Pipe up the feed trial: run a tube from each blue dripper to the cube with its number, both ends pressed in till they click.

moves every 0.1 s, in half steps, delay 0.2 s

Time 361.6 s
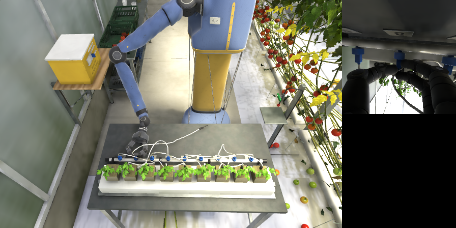C550 R434801418483512402599501483000t500485658i515512661m485502658e406704556

Rt500513491i500489492m500496495
Rt500498499i500503498m500512500
Rt500492501i500509499m500518501
Rt500491502i500510500m500518502
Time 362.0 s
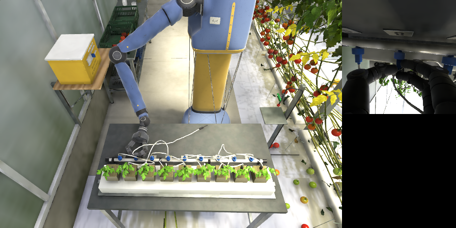C550 R434801418483512402599502483001t500485658i515513661m485504659e406704556

Rt500492501m500513502
Rt500497500i500503501m500505501
Rt500500499m500501500
Ri500499500m500498500
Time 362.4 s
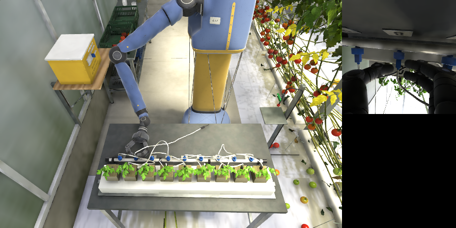C550 R434801418483512402599502483024t500476659i515522660m485523660e406704556

R502494504
R504492510m500499500
R503490516
R505490524
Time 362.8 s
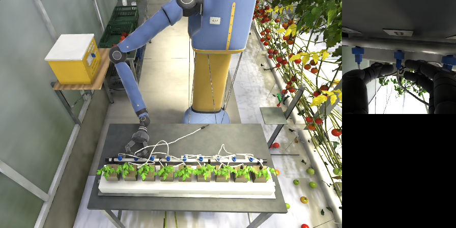C550 R434801419483512402599502483023t500476659i515522660m485522660e406703556

R507490530
R510488539500498498500e489488513
R512484549502498494500
R513478557505494488500t500501499i500499499m500499499
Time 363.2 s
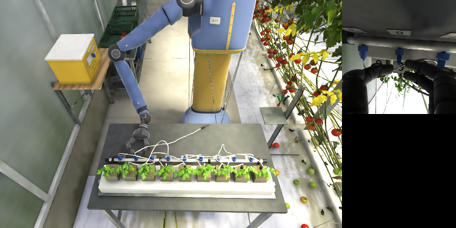C550 R435799424483512402599501483023t500477659i515522660m485522660e404702559

R519480563507490480500t500506498i500495498m500495498
R519478559511488473500t500501499i500498499m500499499
R523480551516486469500t500506497i500494498m500495498
R528482545517488471500t500500501i500499500m500500501e468440544
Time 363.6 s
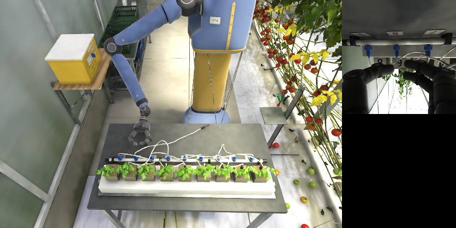C550 R438796437490519402599490488018t500479657i515519659m485519659e398695568

R534484542519488471500t500505499i500496499m500496499e472442539
R540484536521490471500t500498503i500502502m500501502
R544484534523492471500
R552484535525494473500
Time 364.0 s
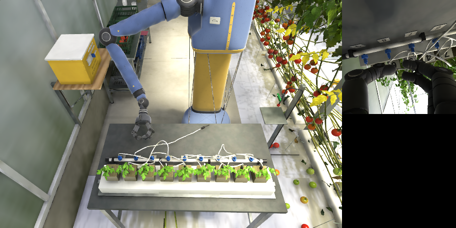C550 R445793447503533406595469493012t500482657i515516658m485517659e390683578

R558486533527496475500t500499500
R565486527529498475500i500501500m500501500
R567488527531500478500
R573486526533504482500
